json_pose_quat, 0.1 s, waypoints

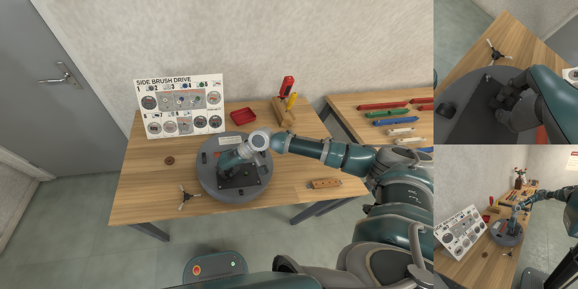R 418 -100 874, -4 1 -100, 4 100 0, 9, tips 15 33 124, 23 57 126, 6 58 126, -10 42 56, -22 42 51. Base. Camera 126 -15 1492, 58 -8 -81, -14 -99 0
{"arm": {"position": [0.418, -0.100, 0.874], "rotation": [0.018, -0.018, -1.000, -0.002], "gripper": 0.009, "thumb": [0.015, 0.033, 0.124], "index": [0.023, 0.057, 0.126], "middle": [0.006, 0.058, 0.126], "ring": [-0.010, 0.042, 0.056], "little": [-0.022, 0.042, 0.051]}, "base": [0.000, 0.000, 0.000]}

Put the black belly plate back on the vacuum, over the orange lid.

{"arm": {"position": [0.417, -0.099, 0.871], "rotation": [0.015, -0.016, -1.000, -0.002], "gripper": 0.000, "thumb": [0.017, 0.052, 0.118], "index": [0.022, 0.047, 0.123], "middle": [0.005, 0.050, 0.121], "ring": [-0.010, 0.043, 0.056], "little": [-0.021, 0.041, 0.052]}}
